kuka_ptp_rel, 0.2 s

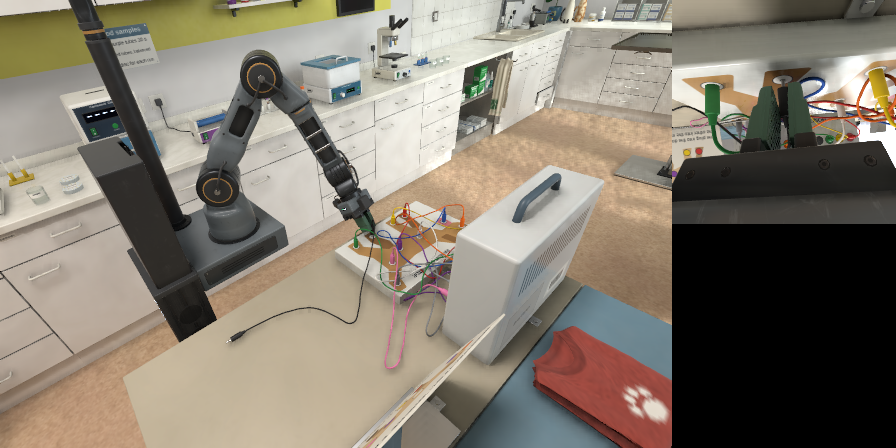R joints 30 27 130 -88 24 134, 371 -268 69, 10 -53 -84, 99 17 1, 11. Torso joints 575. Base. Camera -221 -885 699, 49 65 -58, 75 -65 -8

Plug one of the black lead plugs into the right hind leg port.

PTP_REL {A1 0.13, A2 1.37, A3 -0.15, A4 -2.83, A5 -0.07, A6 2.97}
GRIP(0.0)
